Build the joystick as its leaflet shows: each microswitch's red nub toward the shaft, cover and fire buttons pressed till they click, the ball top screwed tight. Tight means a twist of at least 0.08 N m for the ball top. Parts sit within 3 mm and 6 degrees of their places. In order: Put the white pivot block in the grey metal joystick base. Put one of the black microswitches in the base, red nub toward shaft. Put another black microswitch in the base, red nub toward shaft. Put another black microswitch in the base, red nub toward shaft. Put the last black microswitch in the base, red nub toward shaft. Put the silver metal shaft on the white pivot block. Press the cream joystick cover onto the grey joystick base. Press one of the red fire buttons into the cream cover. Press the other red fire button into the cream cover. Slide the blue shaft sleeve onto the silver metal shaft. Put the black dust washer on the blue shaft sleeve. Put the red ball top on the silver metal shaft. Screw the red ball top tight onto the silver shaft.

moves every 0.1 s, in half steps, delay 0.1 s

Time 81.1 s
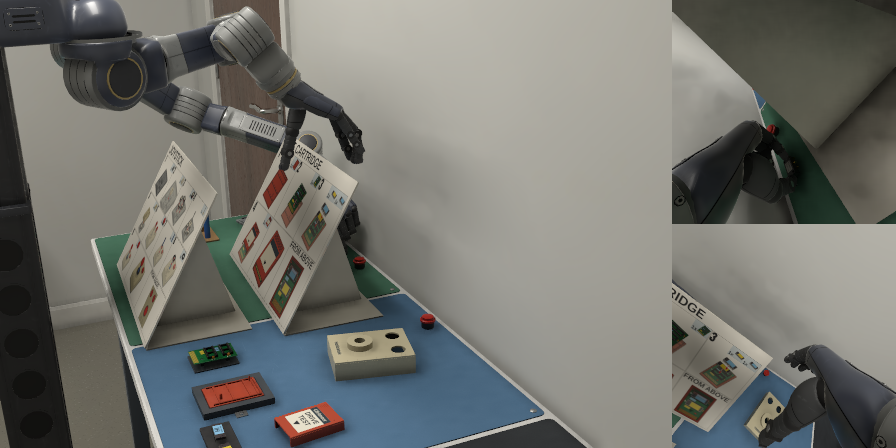C520 R490585573500600500593500536096t515488623i521606624m504606625r487607622l472604602e452542632 L498661668527596501477505597013t514475624i516436625m507456567r491460559l479461553e411591715

L497490501496510494500t501494499i500504499m500499499
L497492501497512492500t501495499m500499501r499499501l500499501
L496490500497514492500m500500502
L496490500495514491500m500500502r499500502l500500502
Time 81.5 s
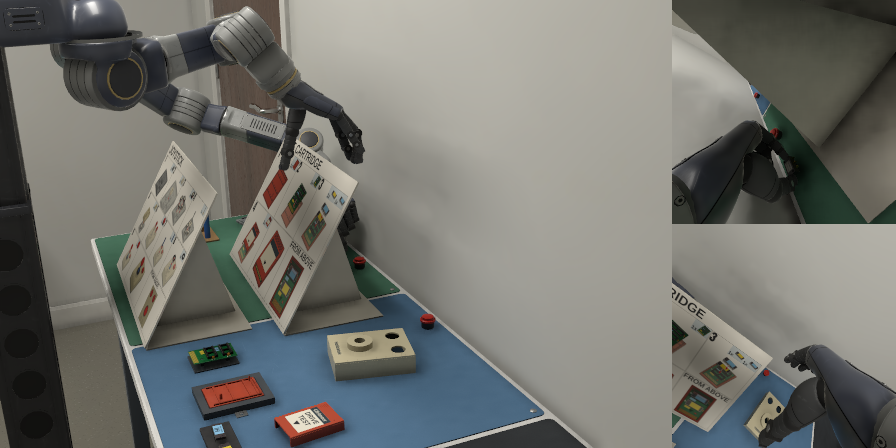C520 R490585573500600500593500536096t515488623i521606624m504606625r487607622l472604602e452542632 L498659668532595496487509599014t515474624i515435625m507456566r490458559l479459553e410592715

L495490502494512493500
L484482513499502497500
L468472526502488501500
L447472546503478503500e434496551
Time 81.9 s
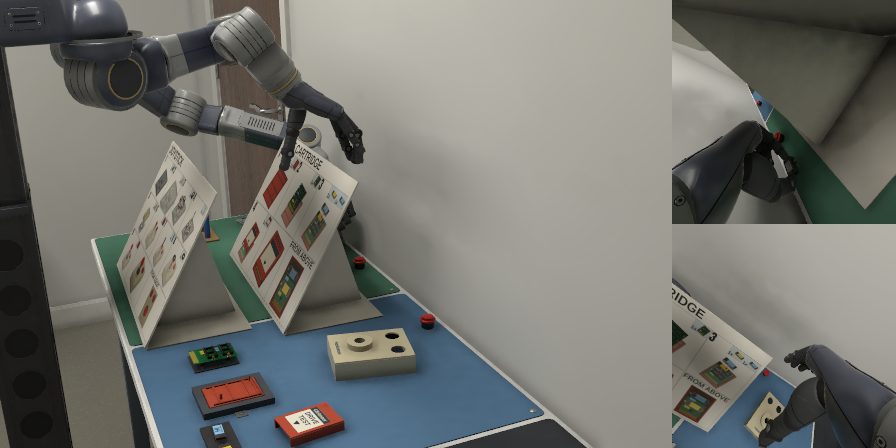C520 R490586573500600500593500536096t515488623i521606624m504606625r487607622l472604602e452542632 L495655671534594494488511599014t515474624i515435625m507456567r490459560l478460554e405593719

L428478562501472507500e413494556
L419484569503468508500e403496547
L419488569503466508500t500494499i501506499m500500501e401494538
L420490569503468510500i501507499e405492529
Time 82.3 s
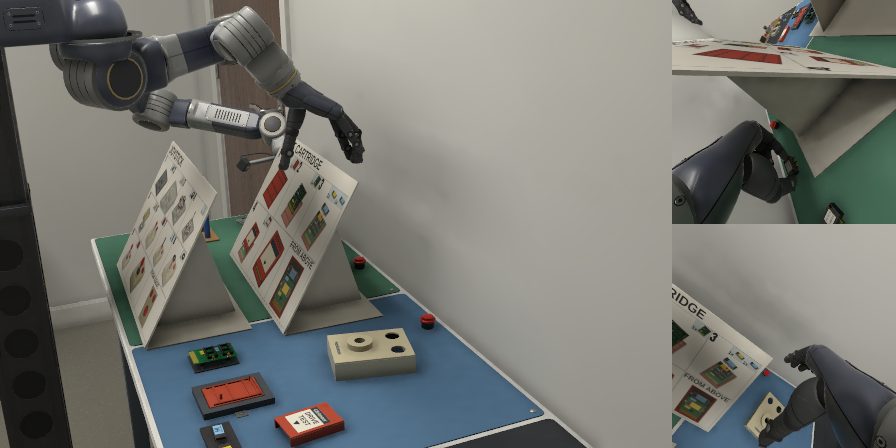C520 R490585573500600500593500536096t515488623i521606624m504606625r487607622l472604602e452542632 L479651687530595504464508593014t515474624i515435625m507456567r490459560l478460554e383592730

L420492571501470509500t499493498i501508498m500500499r500499499l501500499e406492519
L420494571501478507500t500492499i501509498r500499498e408492510
L420496571502486505500t500491498m500500497l500499498e412490504
L419498573m500499498r500499498e417490497
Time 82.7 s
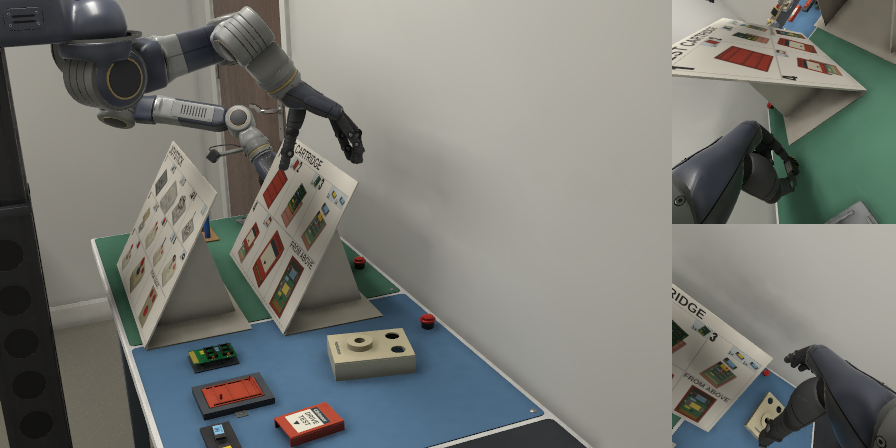C520 R490585573500600500593500536096t515488623i521606624m504606625r487607622l472604602e452542632 L461650703525596510448505585013t513474624i515436625m507456566r490458559l479459553e362590733

L420500571t501491498r500499498e424492491
L431502561e438494488
L446504549e457496489
L466510532t501492499i501508498m500500499l501500499e477498493
